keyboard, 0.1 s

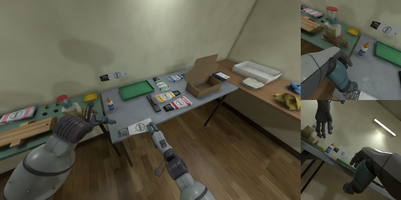R 3 629 341, -37 57 73, -25 -82 51, 73, tips 22 12 153, 30 105 154, 6 105 154. L -252 512 355, 53 73 42, 82 -33 -46, 62, tips 21 -17 153, 30 -99 155, 5 -100 155. Camera 623, 0 69 72, 100 0 0

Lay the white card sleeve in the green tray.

R> a1 r2 i2 j1 x9 thumb 0 2 0 index 0 -1 0 middle 0 -2 0
